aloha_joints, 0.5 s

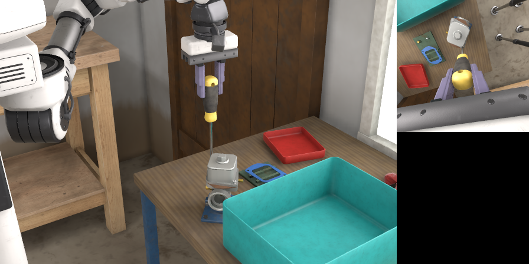R joints -56 113 67 119 58 98 27, 597 -69 287, -1 1 -100, -99 12 1, 31. Torso joints 613. Base. Camera 25 -997 758, 44 76 -47, 86 -52 -3
[-0.979, 1.972, 1.170, 2.080, 1.017, 1.703, 0.473, 0.28, 0.613, 0.000, 0.000, 0.000]

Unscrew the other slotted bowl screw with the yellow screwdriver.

[-0.988, 1.978, 1.162, 2.101, 1.002, 1.690, -0.615, 0.00, 0.614, 0.000, 0.000, 0.000]
